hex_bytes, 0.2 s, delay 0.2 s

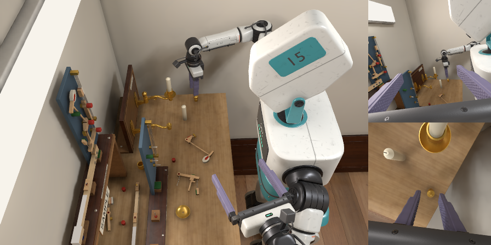R -23 1188 1194, -2 100 0, -31 -1 95, 43. L 99 809 492, -35 7 94, 94 5 34, 128. Base. Camera 1275, -5 77 64, 100 6 0

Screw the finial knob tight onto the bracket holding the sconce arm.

7F580280F80F7FD7F3AA5800800800800800800000800800800
